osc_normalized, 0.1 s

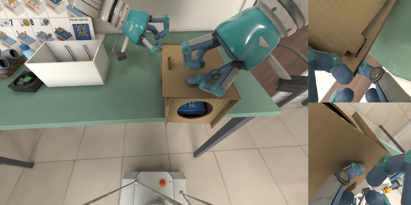R 328 -76 153, 3 56 -83, 3 83 56, 6, tips 0 0 123, 19 0 91, 0 19 91, -19 0 91. L 501 -31 128, 4 -83 -56, -1 56 -83, 5, tips 0 -1 123, 19 0 91, 0 -20 91, -19 0 91. Base. Head 0 54. Camera 148 0 323, 58 0 -81, 0 -100 0

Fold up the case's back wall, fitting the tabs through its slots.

[0.000, 0.000, -0.003, 0.000, 0.000, 0.000, 0.39, 0.000, 0.008, -0.002, 0.000, 0.000, 0.000, 0.000, 0.000, 0.000, 0.000, 0.000, 0.000, -0.029, -0.001, 0.005, 0.000, -0.001, -0.005, 0.95, 0.000, 0.000, 0.000, 0.000, 0.000, 0.000, 0.000, 0.000, 0.000, 0.000, 0.000, 0.000, 0.000, 0.000, 0.000, 0.000, 0.000]
